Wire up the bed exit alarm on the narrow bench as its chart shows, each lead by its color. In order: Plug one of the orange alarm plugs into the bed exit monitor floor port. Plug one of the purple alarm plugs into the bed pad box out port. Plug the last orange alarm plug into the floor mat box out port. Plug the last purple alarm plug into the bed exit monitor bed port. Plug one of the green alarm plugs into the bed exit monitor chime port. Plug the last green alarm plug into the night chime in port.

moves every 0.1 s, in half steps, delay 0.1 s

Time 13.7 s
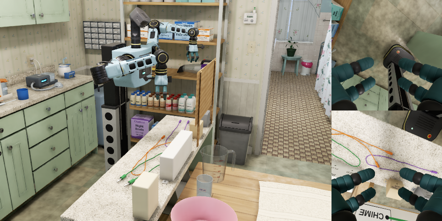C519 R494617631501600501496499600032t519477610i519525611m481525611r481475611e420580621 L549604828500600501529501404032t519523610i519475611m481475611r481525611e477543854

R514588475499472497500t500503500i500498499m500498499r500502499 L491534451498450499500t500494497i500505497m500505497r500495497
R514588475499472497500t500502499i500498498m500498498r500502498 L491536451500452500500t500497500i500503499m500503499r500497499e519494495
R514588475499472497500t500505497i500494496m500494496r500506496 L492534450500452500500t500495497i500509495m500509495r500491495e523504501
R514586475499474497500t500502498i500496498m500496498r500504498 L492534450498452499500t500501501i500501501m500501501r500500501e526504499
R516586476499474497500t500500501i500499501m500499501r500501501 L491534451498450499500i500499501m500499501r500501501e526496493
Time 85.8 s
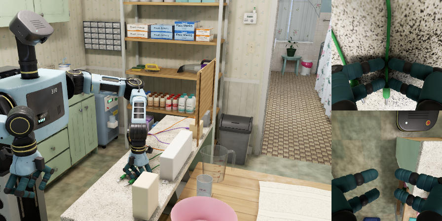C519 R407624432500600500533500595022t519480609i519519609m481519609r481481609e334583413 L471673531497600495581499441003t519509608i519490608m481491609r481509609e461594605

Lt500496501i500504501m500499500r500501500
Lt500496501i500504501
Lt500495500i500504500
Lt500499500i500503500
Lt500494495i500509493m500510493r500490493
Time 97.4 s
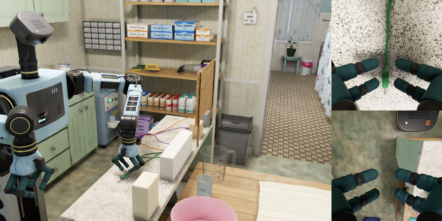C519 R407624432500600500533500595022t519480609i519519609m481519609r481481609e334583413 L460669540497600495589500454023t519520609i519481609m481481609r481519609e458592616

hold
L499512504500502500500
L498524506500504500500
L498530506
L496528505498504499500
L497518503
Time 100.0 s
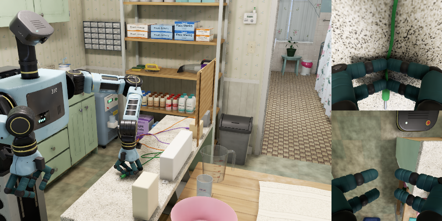C519 R407624432500600500533500595022t519480609i519519609m481519609r481481609e334583413 L460674541498600495588499452000t519506607i519494607m481493607r481506607e457594616

L497486501t500496498i500506497m500505497r500495498
L497478501t500497499i500504498m500503499r500497499
L499470502t500497498i500505497m500504498r500496498
L499464502t500496498i500506496m500505497r500495497
L499464502t500495497i500507495m500506496r500494496
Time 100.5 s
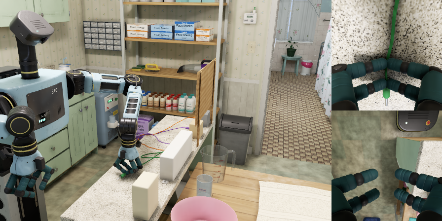C519 R407624432500600500533500595022t519480609i519519609m481519609r481481609e334583413 L460671541497600494588500452000t519506609i519493609m481493608r481506608e457593617

L497472501t500495496m500507495r500494495
Lt500494496i500508494r500493495
Li500509493m500508494r500492494
Lt500494495
Lt500493495i500510492m500509493r500491493
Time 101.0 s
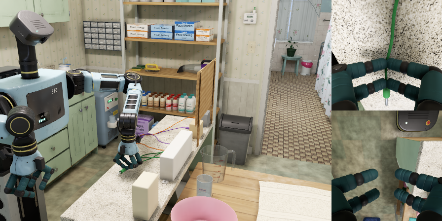C519 R407624432500600500533500595022t519480609i519519609m481519609r481481609e334583413 L460666541498600495588500452000t519506609i519493609m481493608r481506608e457591618

Lm500510493
L499488497500496500500m500510492r500490492
L496468488500486500500i500511491
L493450474500468500500
L487440456502450501500
L484442442503434499500t500491493i500513489m500512490r500488490
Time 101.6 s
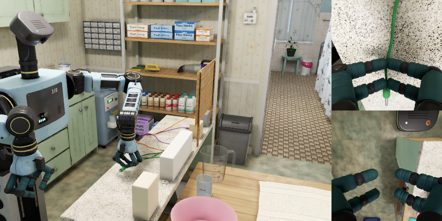C519 R407624432500600500533500595022t519480609i519519609m481519609r481481609e334583413 L460662539498600494591500458000t519506609i519493609m481493608r481506608e458590616

L481454433504426500500m500513489r500487489e524486428
L479468427504422500500t500491492i500514488e523486419
L477480427504420501500t500490492m500514488r500487488e519492413
L478488425504420501500i500515487r500486488e514500413
L477494427504418501500t500490491m500515487r500486487
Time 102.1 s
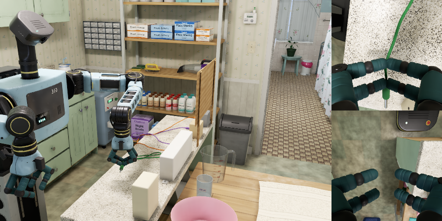C519 R407624432500600500533500595022t519480609i519519609m481519609r481481609e334583413 L457654526500600497600500506000t519505609i519494608m481493608r481506608e462587603

L477498427504418501500i500516486r500485487
L477500427502418501500t500489490i500516485m500516485r500485486
L478500425502420501500
L478500425502420501500i500517484r500484485
L478506423501420503500t500488489m500517484r500484484
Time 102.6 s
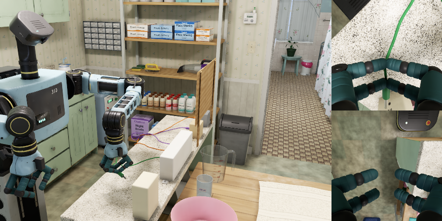C519 R407624432500600500533500595022t519480609i519519609m481519609r481481609e334584413 L452653510500600500581500559000t519505609i519494608m481493608r481506608e463589586

L480514419501420503500i500518483r500483484
L487530422500430504500i500518482m500518483r500483483
L497550430499448502500t500487488m500518482r500482482
L507558445499468502500i500519481
L516550463498484499500m500519481r500482481
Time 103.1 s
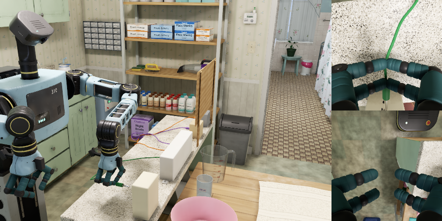C519 R407624432500600500533500595022t519480609i519519609m481519609r481481609e334584413 L449657494497600502542500591000t519505608i519494608m481494608r481506608e460593569

L518534481t500486487i500520480m500519480r500481480
L514518492i500520479
L506508500498500499500
Lt500488489i500517483m500517484r500483484
L499500502t500490492i500514488m500514488r500487488
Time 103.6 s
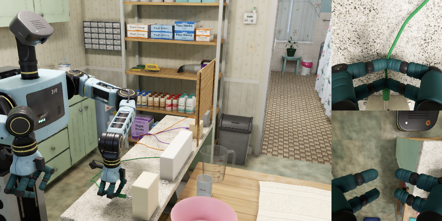C519 R407624432500600500533500595022t519480609i519519609m481519609r481481609e334584413 L452664489497600501535500594000t519505609i519494608m481494608r481506608e457596564

Lt500493495i500510492m500510492r500490492
L499498502
L506494500503498510500
L513492501506496517500
L515492499506496517500
L515496499
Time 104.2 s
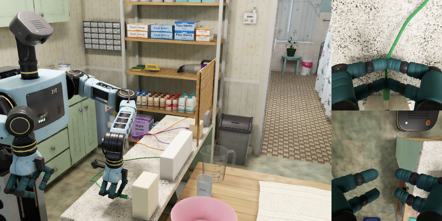C519 R407624432500600500533500595022t519480609i519519609m481519609r481481609e334584413 L453664489491600503534500594000t519506609i519494609m481494608r481506608e457597563

L512496496
L511498498
L511498498
L516498498i500511491
hold
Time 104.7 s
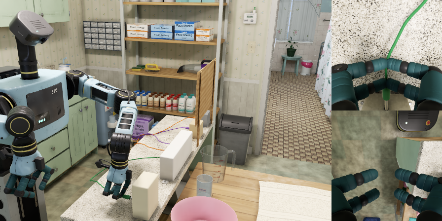C519 R407624432500600500533500595022t519480609i519519609m481519609r481481609e334584413 L456664488488599504533500594000t519506609i519494609m481494608r481506608e456597561

hold
hold
hold
hold
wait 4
L506498500
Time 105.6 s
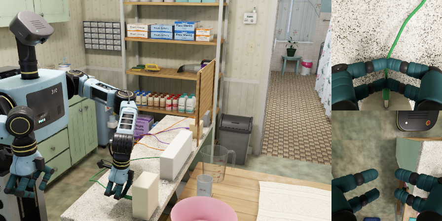C519 R407624432500600500533500595022t519480609i519519609m481519609r481481609e334584413 L457663488488599504533500594000t519506609i519494609m481493608r481506608e456597561

L513498499
L520498497
L524500494500498500500
L526500493t500491493i500513489m500512490r500488490
L526500493t500490491i500515486m500514487r500486487
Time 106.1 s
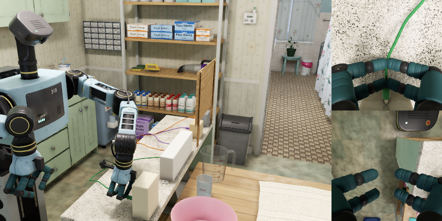C519 R407624432500600500533500595022t519480609i519519609m481519609r481481609e334584413 L460663487488599504533500594000t519506609i519494609m481493609r481506608e455597560

L528498494t500488490i500517484m500516485r500484485
L533498493t500487488i500518481m500518482r500482482
Lt500486487i500520479m500519480r500481480
Lt500486486i500520478m500520479r500480479
L506498502
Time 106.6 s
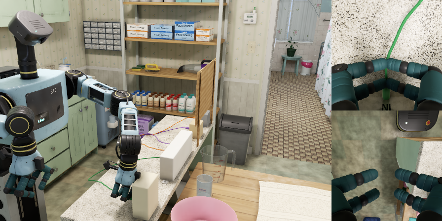C519 R407624432500600500533500595022t519480609i519519609m481519609r481481609e335583413 L463663485488599505533500594000t519505609i519494609m481494609r481506609e453597557

L496498505
Lm500520478r500480478
L495498507
hold
L496498505
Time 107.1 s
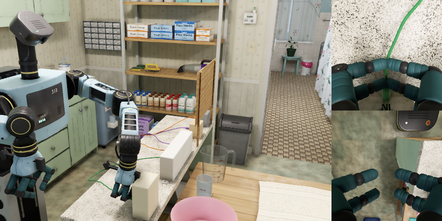C519 R407624432500600500533500595022t519480609i519519609m481519609r481481609e335583413 L463664486488599504533500594000t519505609i519494609m481493609r481506609e454597558

Lt500487488i500519481m500519481r500482481
Lt500486486i500520478m500520478r500480478
Lt500488488i500518481m500518481r500483481
Lt500498495i500507491m500508491r500493491
Lt500509500i500493499m500493499r500508499
Lt500513501i500487501m500488501r500513501
Lt500514502i500485502m500486502r500515502
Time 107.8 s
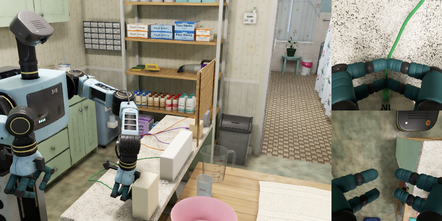C519 R407624432500600500533500595022t519480609i519519609m481519609r481481609e334584413 L463664486488599504533500594000t519507607i519494607m481493608r481506607e454597558

Lt500508501i500490502m500490502r500510502
Lm500496500r500504500
Li500499500
L497488503t500499500
L492466505500502500500
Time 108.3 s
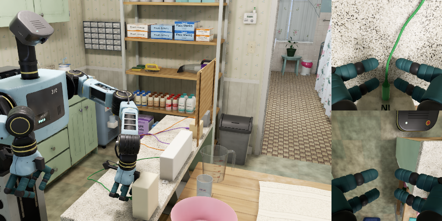C519 R407624432500600500533500595022t519480609i519519609m481519609r481481609e334584413 L463663486488599504533500595023t519520609i519481609m481481609r481519609e454597558

L479438509500506500500
L462414515500514500500
L439400524500522500500
L421396532500532500500
L409404535502538501500
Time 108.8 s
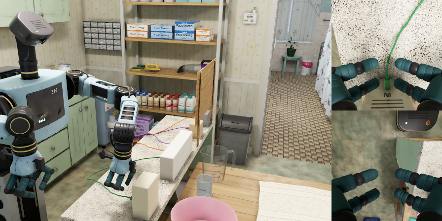C519 R407624432500600500533500595022t519480609i519519609m481519609r481481609e334584413 L458652487489599505538500592022t519519609i519481609m481481609r481519609e457591561

L409414535502542501500
L421432532501536503500
L439450525501530503500
L459468518501520503500
hold
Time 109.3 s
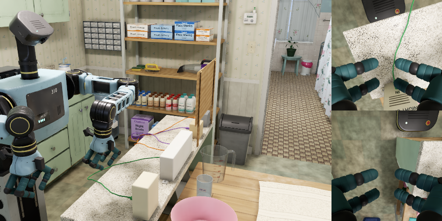C519 R407624432500600500533500595022t519480609i519519609m481519609r481481609e334584413 L442636493491599507560500580022t519519609i519481609m481481609r481519609e459584565

L489492506
hold
hold
hold
hold
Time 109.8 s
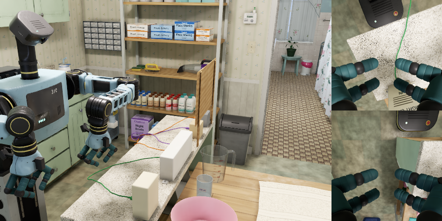C519 R407624432500600500533500595022t519480609i519519609m481519609r481481609e334584413 L439634494490599508563500577022t519519609i519481609m481481609r481519609e459583565

hold
hold
hold
hold
hold
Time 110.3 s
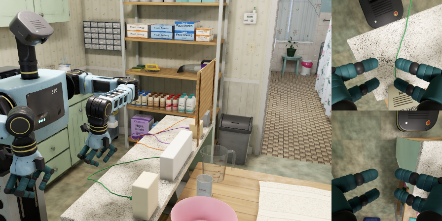C519 R407624432500600500533500595022t519480609i519519609m481519609r481481609e334584413 L439634494490599508563500577022t519519609i519481609m481481609r481519609e459583565

done
